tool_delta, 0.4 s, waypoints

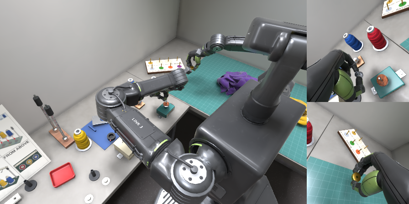R 236 642 885, 1 100 -1, -60 1 80, 17, tips 15 32 123, 24 64 125, 6 64 124, -10 43 56, -22 42 51. L 39 669 661, -1 100 -1, 74 0 -68, 5, tips 18 -32 107, 18 -59 108, 6 -45 62, -10 -42 56, -22 -42 51. Base. Camera 782, 1 73 69, 100 -2 0

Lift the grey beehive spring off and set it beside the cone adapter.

R500500500500500500485t501513496i499494498m500494498r500500500l501499501 L444470506500500467495t500496497i501506497m500501501r500501501l501500500 B500500500
